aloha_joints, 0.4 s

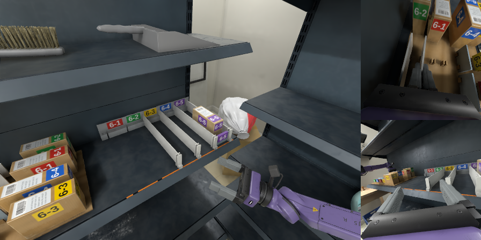R joints 90 76 64 122 56 -40 38, 472 -119 967, 40 90 15, 91 -41 1, 94. L joints 87 90 98 52 91 120 -133, 419 643 959, 38 -60 -70, -84 -54 0, 8. Torso joints 665. Base. Head 0 34. Camera 138 0 1399, 82 0 -57, 0 -100 0
[1.517, 1.576, 1.717, 0.902, 1.590, 2.099, -2.313, 0.08, 1.568, 1.327, 1.117, 2.137, 0.973, -0.701, 0.662, 1.00, 0.665, 0.000, 0.000, 0.000, 0.001, 0.602]

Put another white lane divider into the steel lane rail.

[1.630, 1.547, 1.794, 0.875, 1.375, 2.275, -2.323, 0.00, 1.568, 1.327, 1.117, 2.137, 0.973, -0.701, 0.662, 1.00, 0.665, 0.000, 0.000, 0.000, 0.000, 0.601]
